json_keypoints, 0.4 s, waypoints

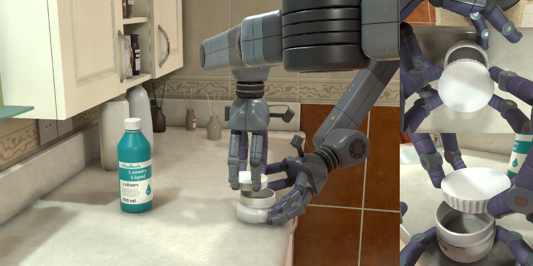R 490 -251 915, 79 50 -35, 54 -84 0, 151, tips 22 -92 172, 22 80 175, -22 48 176, -22 -50 176. L 511 -251 974, 1 0 -100, 13 99 0, 62, tips 23 40 175, 22 -42 175, -22 -42 175, -22 41 175. Camera 498 814 1340, 11 -96 -24, -99 -11 -1
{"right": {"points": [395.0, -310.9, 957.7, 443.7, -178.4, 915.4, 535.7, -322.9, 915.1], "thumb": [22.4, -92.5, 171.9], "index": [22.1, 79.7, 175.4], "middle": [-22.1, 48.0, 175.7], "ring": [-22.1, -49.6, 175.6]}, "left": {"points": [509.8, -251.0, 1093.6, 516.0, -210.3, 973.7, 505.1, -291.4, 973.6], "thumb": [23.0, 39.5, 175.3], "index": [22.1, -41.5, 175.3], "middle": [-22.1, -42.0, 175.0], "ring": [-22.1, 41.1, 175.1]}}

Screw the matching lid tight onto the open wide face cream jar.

{"right": {"points": [395.1, -311.2, 956.7, 443.8, -178.6, 914.3, 535.8, -323.2, 914.1], "index": [22.1, 79.2, 175.5], "middle": [-22.1, -2.8, 159.4], "ring": [-22.1, 1.7, 159.9]}, "left": {"points": [492.3, -247.7, 1086.9, 497.2, -214.2, 967.0, 488.3, -280.6, 966.8], "thumb": [21.8, 6.8, 164.7], "index": [23.1, 6.5, 157.4], "middle": [-21.1, 6.0, 157.0], "ring": [-21.1, -5.9, 157.1]}}
